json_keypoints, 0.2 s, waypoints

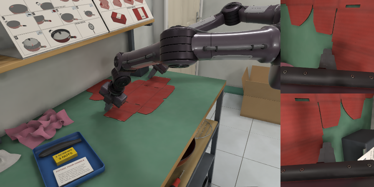R 745 -191 16, 56 10 -82, 83 -4 56, 0. L 736 224 16, 51 -8 -86, -86 -8 -51, 0. Base. Camera 137 873 512, 49 -75 -44, -85 -52 -5
{"right": {"points": [678.4, -202.3, 114.9, 737.1, -190.2, 10.4, 753.7, -190.9, 21.6]}, "left": {"points": [674.8, 233.2, 118.6, 727.7, 222.8, 10.9, 744.9, 224.4, 21.0]}, "base": [0.0, 0.0, 0.000]}

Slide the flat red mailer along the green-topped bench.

{"right": {"points": [669.6, -203.4, 119.4, 716.4, -191.2, 9.2, 734.3, -191.7, 18.5]}, "left": {"points": [664.5, 232.6, 119.5, 705.0, 222.3, 6.6, 723.2, 223.7, 14.8]}, "base": [-0.2, 0.0, 0.000]}
